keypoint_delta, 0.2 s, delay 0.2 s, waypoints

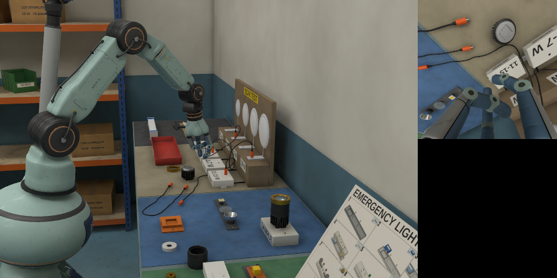R -32 542 1683, 13 99 8, 82 -15 56, 26, tips 0 28 102, 15 9 146, -15 9 147. Base. Camera 673, 0 27 96, 100 0 0

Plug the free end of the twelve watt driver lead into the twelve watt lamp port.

R508500492467492464449512473t500500499i500500500m500500500 B500499500
